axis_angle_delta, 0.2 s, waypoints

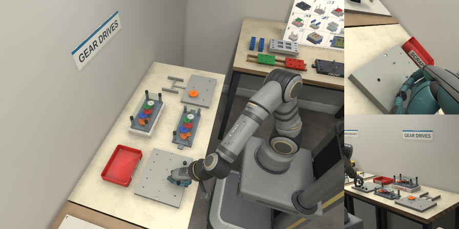R 404 266 19, 4 0 -100, 100 1 4, 3, tips 15 29 90, 15 50 92, 5 38 52. Base. Camera 317 586 791, 21 -62 -75, -95 -31 -1

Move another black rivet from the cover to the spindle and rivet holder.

position: -0.1 0.0 -0.4; gripper: 0.0; thumb: 0.1 0.8 -0.3; index: 0.1 -0.8 -0.4; middle: 0.0 0.0 0.0
base: 0.0 0.0 0.0
